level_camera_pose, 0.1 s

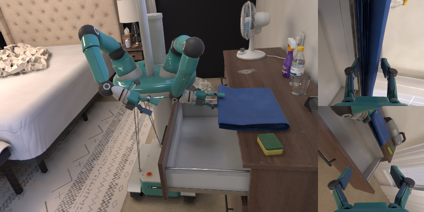R -82 531 944, 86 50 -8, 39 -76 -53, 96. L 247 600 1076, 97 17 -17, 16 -99 -3, 55. Camera 1480, -6 48 87, 99 12 0
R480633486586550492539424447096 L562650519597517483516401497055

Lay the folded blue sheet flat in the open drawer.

R490638485589544489529426439096 L554649521596523483522403496045
